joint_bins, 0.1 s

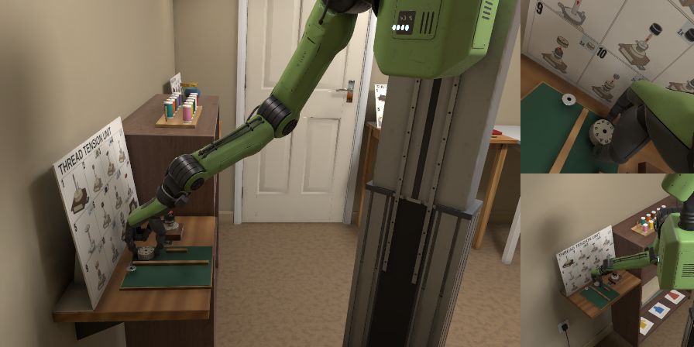R joints -4 29 74 -47 55, 419 -451 23, -1 0 -100, 69 -72 -1, 22, tips 15 20 124, 15 71 125, 6 43 74, -10 40 66. Torso joints 883. Base. Camera 849 270 516, -72 -61 -34, -66 75 4

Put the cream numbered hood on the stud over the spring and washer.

128 128 128 128 128 48 128 129 128 128 126 128 128 128 128 128 128 128 128 128 128 128
